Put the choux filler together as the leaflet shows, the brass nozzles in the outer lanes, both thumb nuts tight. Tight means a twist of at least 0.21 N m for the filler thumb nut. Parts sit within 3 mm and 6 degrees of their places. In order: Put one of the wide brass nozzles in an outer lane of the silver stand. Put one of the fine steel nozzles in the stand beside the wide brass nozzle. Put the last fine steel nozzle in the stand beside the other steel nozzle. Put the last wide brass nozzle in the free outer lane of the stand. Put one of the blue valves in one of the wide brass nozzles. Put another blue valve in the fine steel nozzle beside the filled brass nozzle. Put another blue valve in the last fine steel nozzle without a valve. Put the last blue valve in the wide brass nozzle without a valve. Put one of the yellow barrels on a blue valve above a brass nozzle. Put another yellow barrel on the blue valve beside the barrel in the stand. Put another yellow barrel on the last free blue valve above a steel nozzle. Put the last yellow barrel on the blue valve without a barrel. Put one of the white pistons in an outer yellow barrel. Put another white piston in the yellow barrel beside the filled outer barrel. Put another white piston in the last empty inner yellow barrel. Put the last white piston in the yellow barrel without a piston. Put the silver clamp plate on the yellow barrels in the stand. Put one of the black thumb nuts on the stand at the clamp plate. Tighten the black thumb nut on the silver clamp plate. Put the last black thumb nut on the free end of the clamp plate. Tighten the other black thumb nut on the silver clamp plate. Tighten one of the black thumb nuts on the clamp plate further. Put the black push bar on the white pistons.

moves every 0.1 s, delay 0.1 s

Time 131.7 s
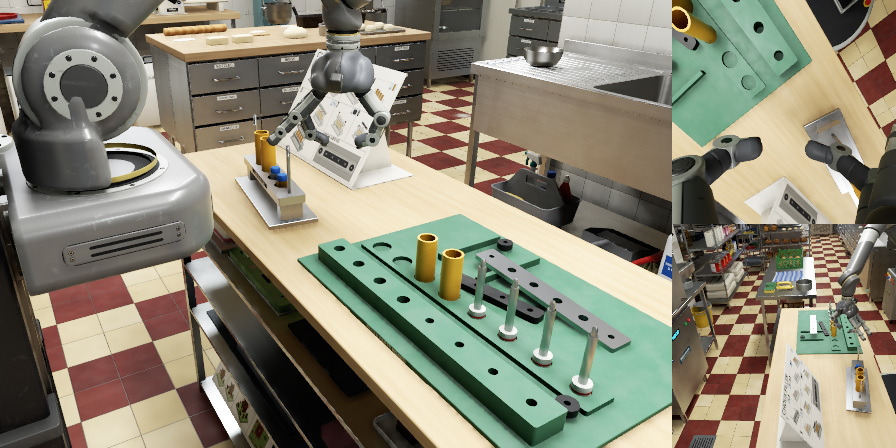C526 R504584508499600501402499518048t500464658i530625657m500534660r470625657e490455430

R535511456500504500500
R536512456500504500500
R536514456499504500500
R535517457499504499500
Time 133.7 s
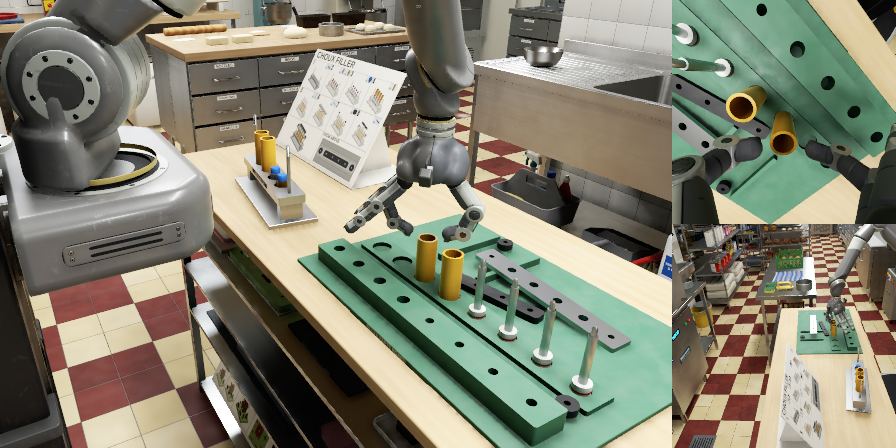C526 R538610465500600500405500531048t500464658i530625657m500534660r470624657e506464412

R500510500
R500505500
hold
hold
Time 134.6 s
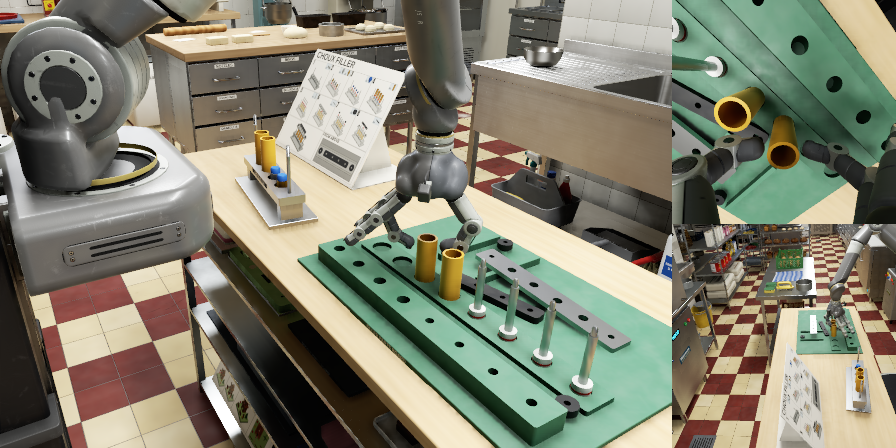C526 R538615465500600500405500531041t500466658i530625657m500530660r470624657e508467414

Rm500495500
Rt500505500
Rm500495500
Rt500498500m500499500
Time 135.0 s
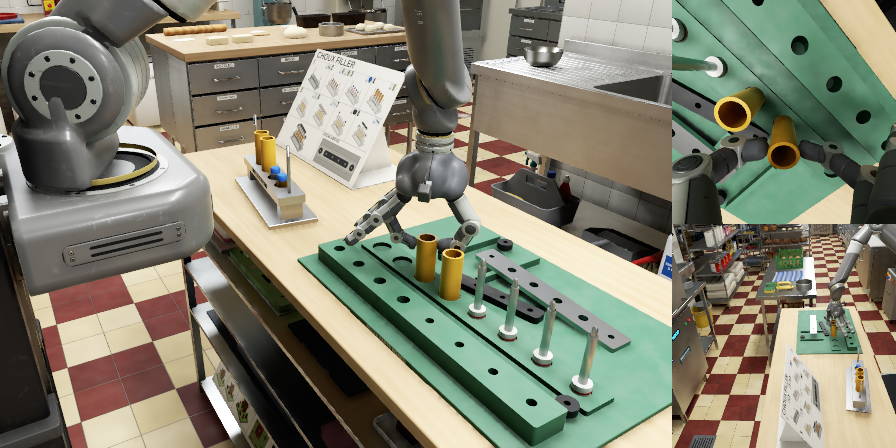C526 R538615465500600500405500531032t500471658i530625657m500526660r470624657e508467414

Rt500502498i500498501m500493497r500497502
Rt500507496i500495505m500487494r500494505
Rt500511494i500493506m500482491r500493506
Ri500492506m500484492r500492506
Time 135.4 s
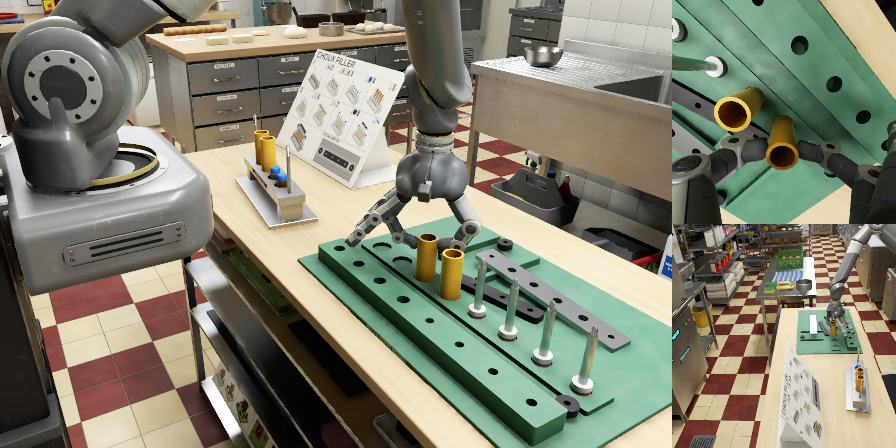C526 R538615465500600500405500531028t500471657i530621660m500523659r470621660e508467414

R500498500t500512495i500492506m500483492r500492506
R500495500t500512496i500492506r500492506
R500491500i500492505r500492505
R500488500i500492505r500492505
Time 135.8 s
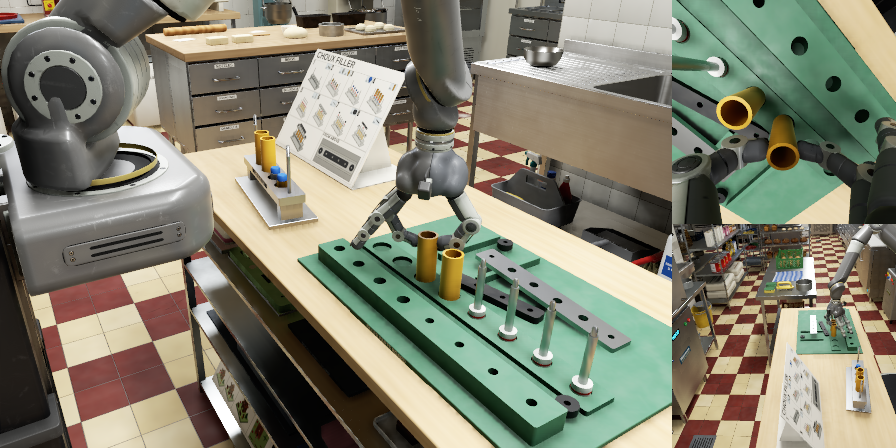C526 R538613465501600500405500531027t500473657i530612667m500523659r470612667e507466413

R499488500i500492505m500482492r500492505
R499490500i500492505r500492505
R500494500i500492504r500492504
hold
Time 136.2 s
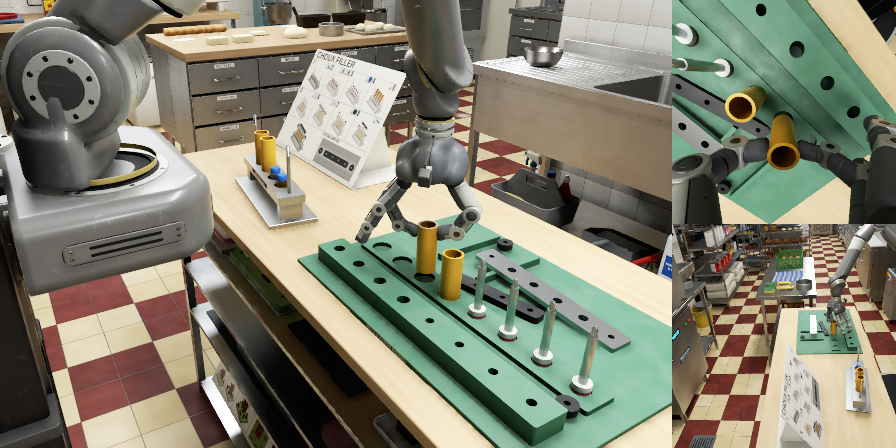C526 R538608465501600500405501531027t500473657i530602673m500523659r470602673e505463412

R501499500
Ri500496501r500497501
hold
R499497501
R498492502
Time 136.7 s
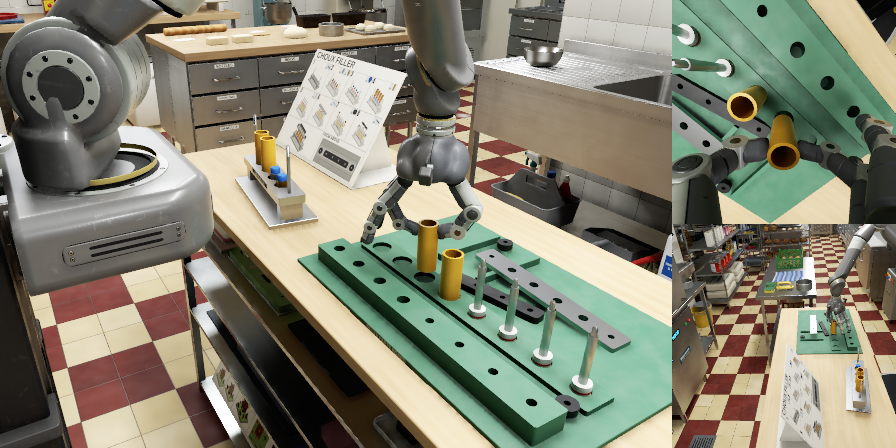C526 R538608465500600500405500531027t500473657i530595676m500523659r470596676e505463411

R495485507500499500500
R490478515
R484475524500498500500
R477473533500497500500
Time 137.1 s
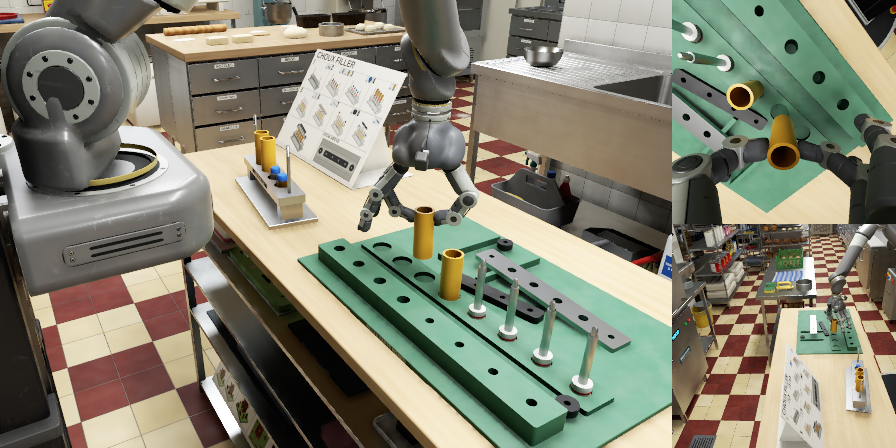C526 R536602469501600500405500530027t500473657i530594676m500523659r470595676e501459411

R472473540500497501500e487492513
R469475544500496501500e489495515
R467478545500495501500
R466479547500495501500
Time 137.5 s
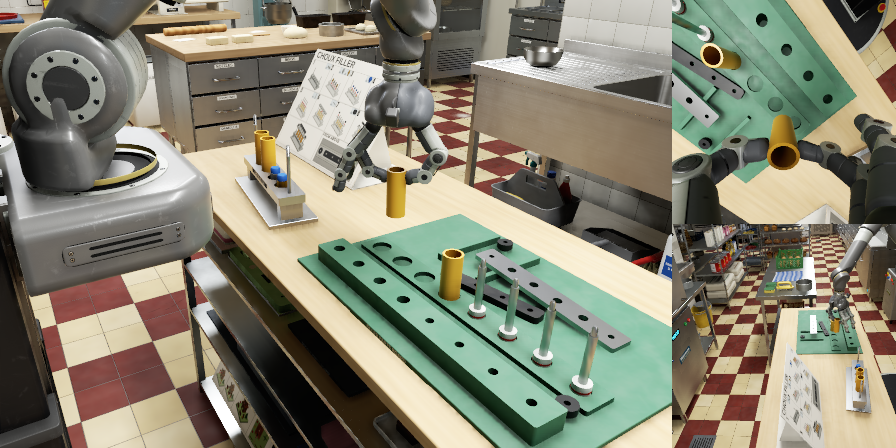C526 R524590486500600500403500525027t500473657i530594676m500523659r470595676e495455417

R465482547500495500500
R464484547501495500500
R463487546501495501500
R462489546500495501500
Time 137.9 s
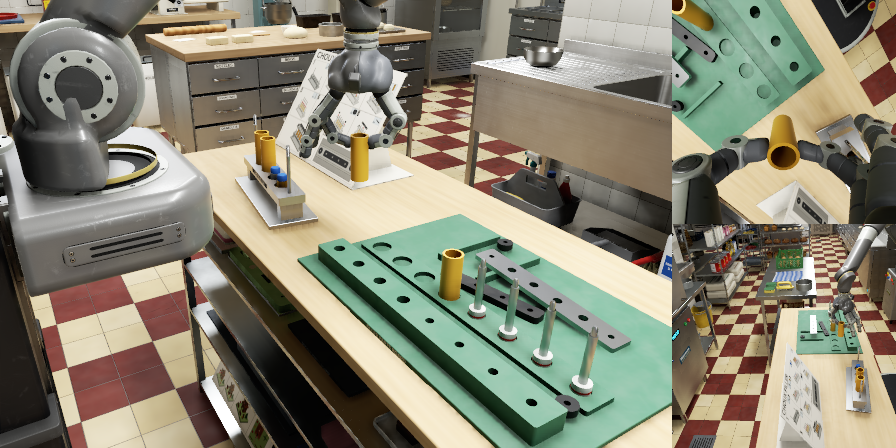C526 R508581507500600501402500518027t500473657i530594676m500523659r470595676e490455428

R462491546500495501500
R461494546501494501500
R459498545501495500500
R458503543501495500500
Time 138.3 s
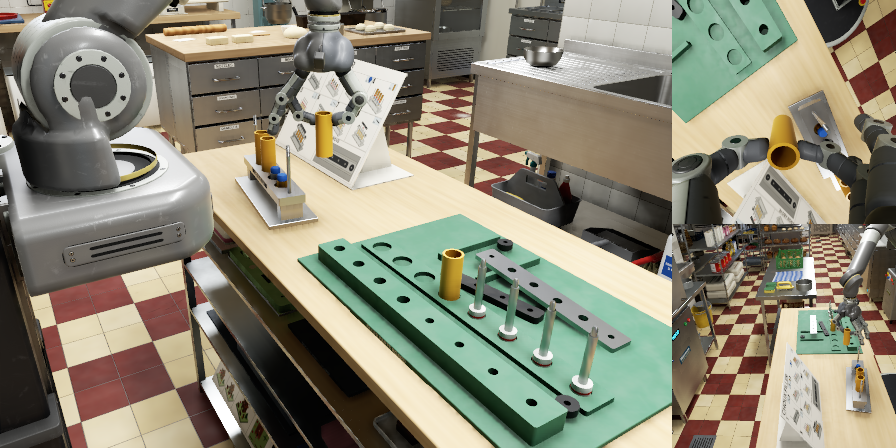C526 R491578528498600501400498509027t500473657i530594676m500523659r470595676e487459442

R458509541501495500500
R460515536501497500500
R467520527501498500500
R476524516501498500500
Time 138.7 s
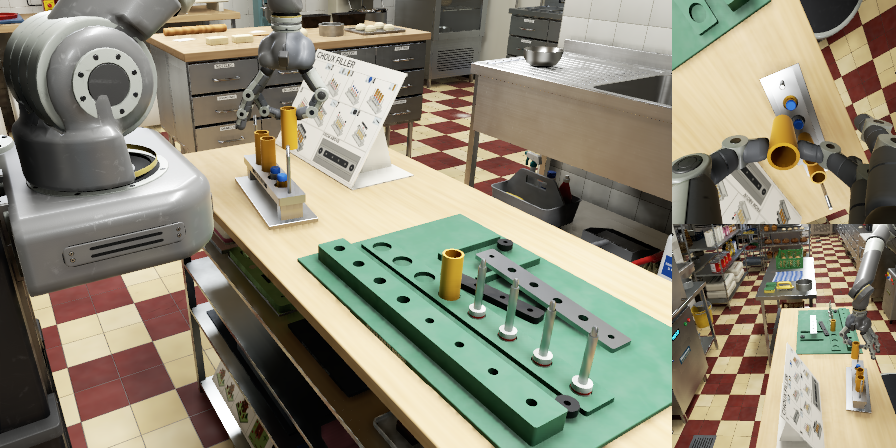C526 R472581546498600501400498503027t500473657i530594676m500523659r470595676e481467458

R486523508
R495518503t500510496m500481490
R499510500
R501504499
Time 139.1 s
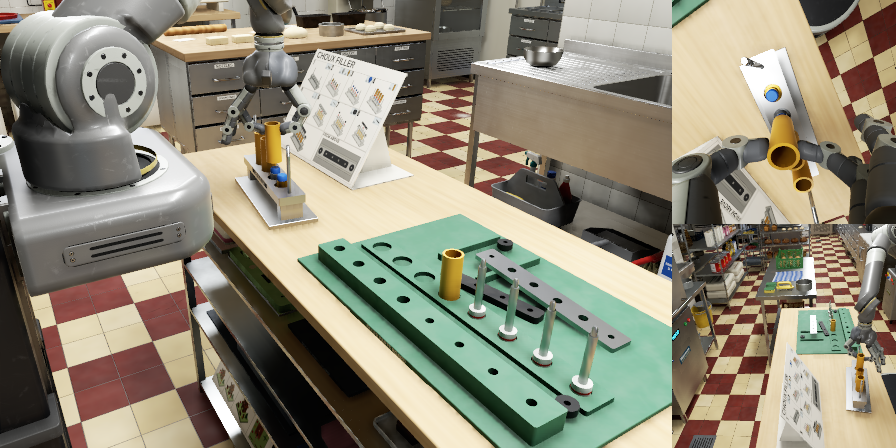C526 R465591551499600501400499501027t500473657i530594676m500523659r470595676e479473465

hold
hold
hold
R500500500
R500503500500499501500e505504501
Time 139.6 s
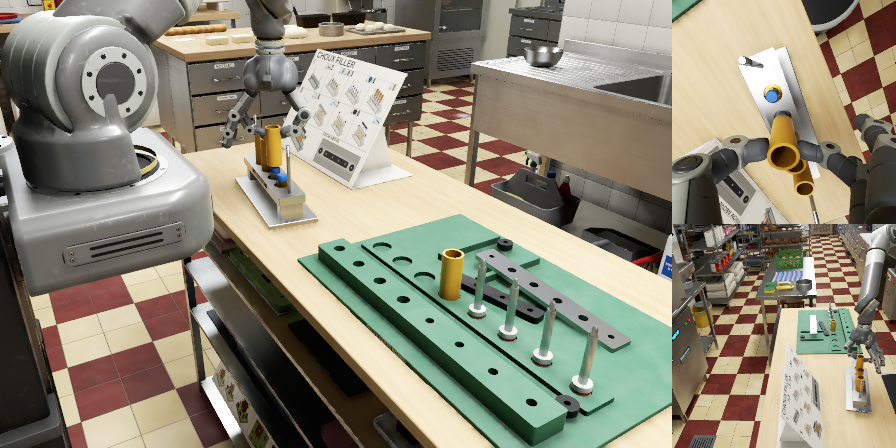C526 R465592551498600501400498501027t500473657i530594676m500523659r470595676e480474465

R500505500e506506501
R501506500
R500505500
R500504500
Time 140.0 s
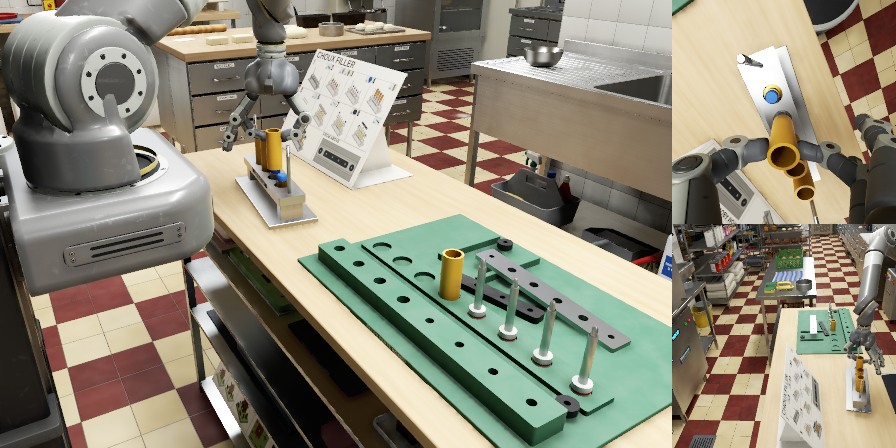C526 R465595551498600501400498501027t500473657i530594676m500523659r470595676e481476466

R500505500
R500506500
R500505500
R500505499
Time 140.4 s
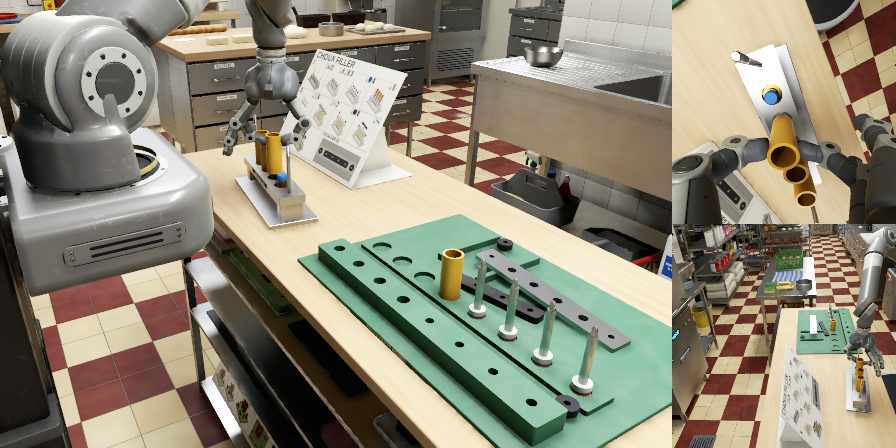C526 R465597551498600501400498501027t500473657i530594676m500523659r470595676e481477466

R500505499
R500505500
R500505500
R500505500
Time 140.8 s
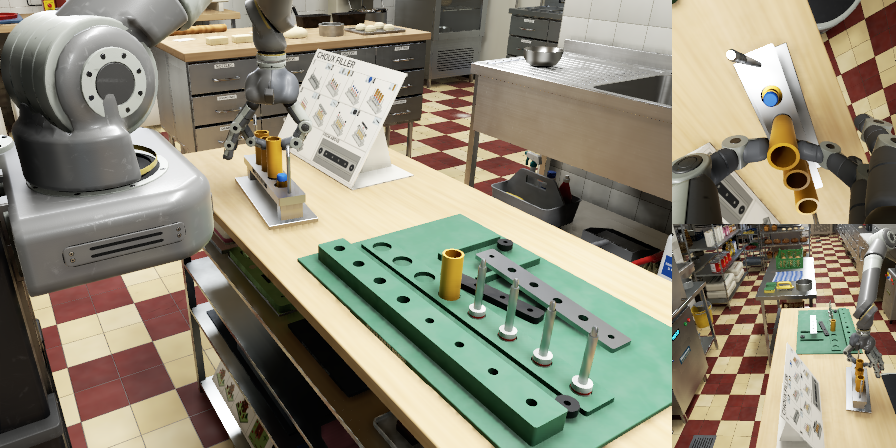C526 R465599551498600501400498501027t500473657i530594676m500523659r470595676e482478467

R500505500
R500505500
R500504500
hold
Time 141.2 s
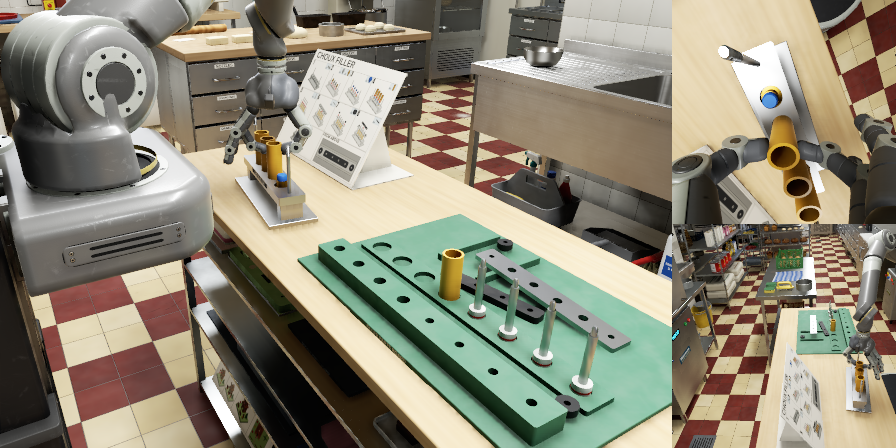C526 R465602551498600501400498501027t500473657i530594676m500523659r470595676e482479468

hold
hold
R500500499500501500500t500505499m500490496
Rt500499500m500499500
Rt500499500m500501500
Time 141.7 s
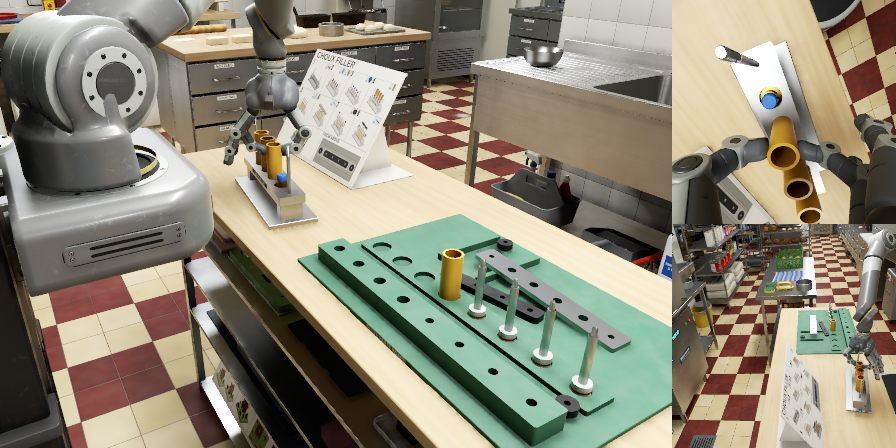C526 R465602551498600501400498501028t500472657i530594676m500523659r470595676e482479468

R500499500t500497500m500502500
R500494500t500497500m500503500
R500488500t500492500i500509496m500508500r500508496
R500482500i500519490m500509500r500519490
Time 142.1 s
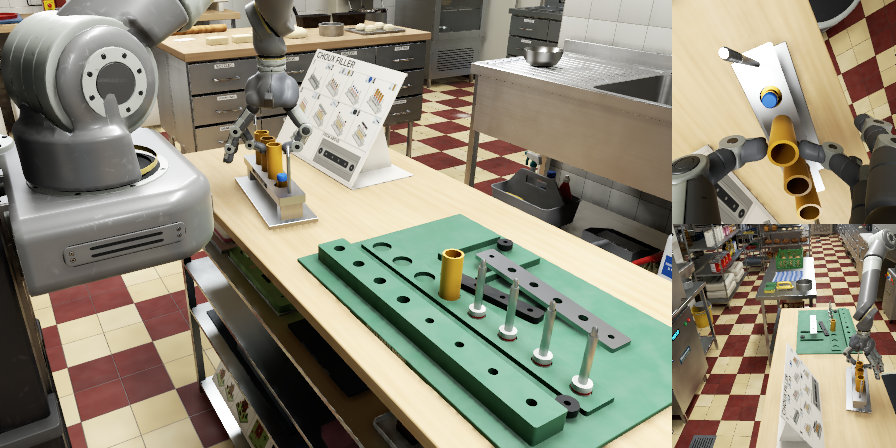C526 R465600551498600501400498501034t500469657i530594676m500526660r470595676e482479468

R500479499t500495500m500506500r500520488
R502480497i500516489m500503500r500516489
R505482494499502500500i500513490r500511492
R511483485499505500500t500500501i500511492r500509493
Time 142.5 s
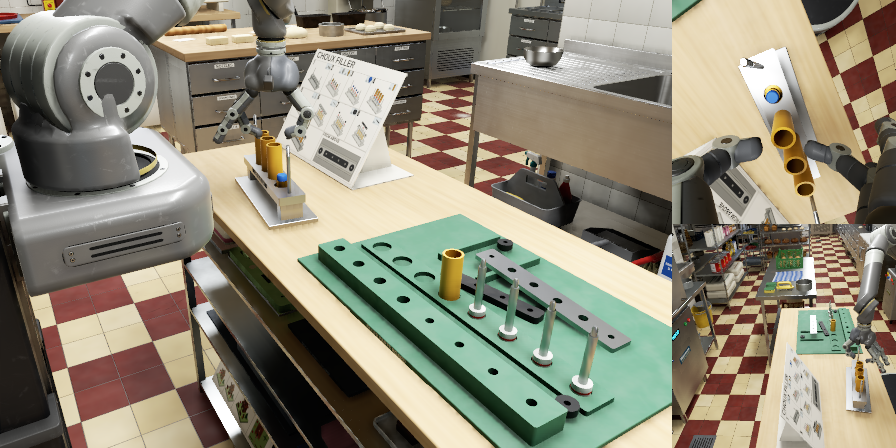C526 R466591550498600501400498502047t500464657i530615665m500534660r470616664e481474465

R519482476500507500500r500506495
R527484467500511500500i500503497r500503497
R532487459500515500500
R535492455499517500500i500501499
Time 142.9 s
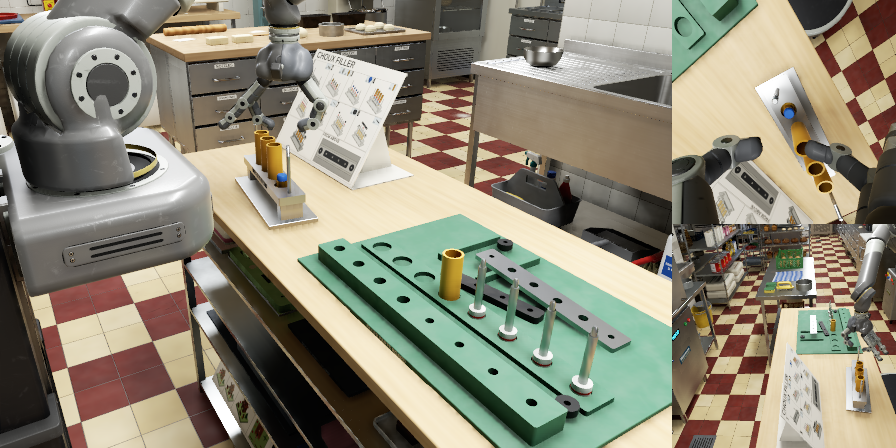C526 R475584538498600502401498516047t500464658i530623659m500534660r470624658e483465455

R536496454499519500500i500503497
R537499454499521500500i500503497
R537501454499521500500i500505496
R537502454499522500500i500503497e504488472
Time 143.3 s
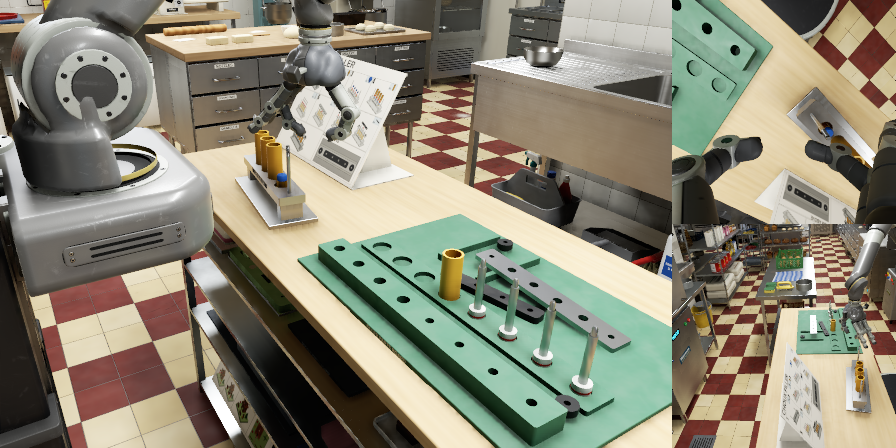C526 R491583517499600502411498545047t500464658i530620661m500534660r470624657e484456439

R537503455499523500500
R538505455499522500500i500504496
R538507455499522500500i500503497
R537507455499523500500
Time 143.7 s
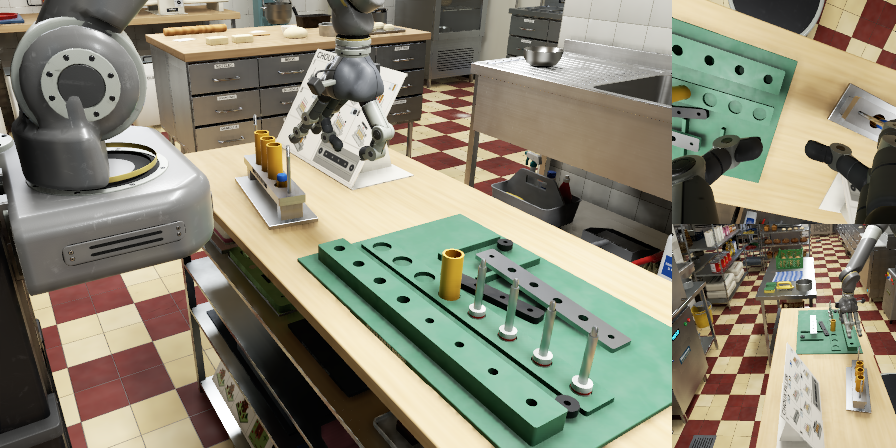C526 R509585497499600502432498573047t500464658i530620661m500534660r470624657e485451426

R538508455499523500500
R538510455499521500500i500503497
R538511456499520499500
R537512457499519500500i500503497
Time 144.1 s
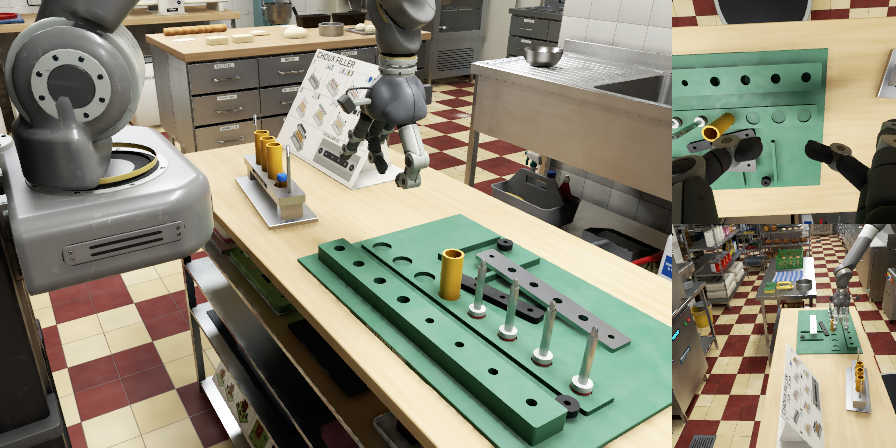C526 R525589477500600501461499592047t500464658i530619662m500534660r470624657e487450418

R537514458499518500500i500506494
R535517460499515499500
R531519464500512499500i500507494
R523521474500509500500
